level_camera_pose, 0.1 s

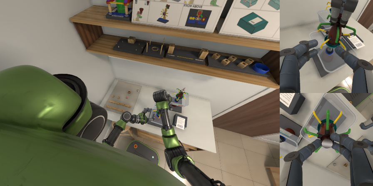R 193 725 337, 0 100 0, -91 0 -43, 19, tips 0 -19 145, 12 17 146, -12 18 147. L 97 752 296, 67 47 57, 66 -3 -75, 37, tips 0 28 145, 12 -26 147, -12 -26 146. Base. Camera 1019, 0 83 55, 100 0 0
R548681334500600500409500457019t500500500i500500500m500500500 L524688324567547557566497425037t500500500i500500500m500500500 B500500500

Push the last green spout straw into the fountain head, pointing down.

R548681334500600500409500458025t500497500i500504500m500504500 L517691334547559566584494446040t500501500i500498500m500498500
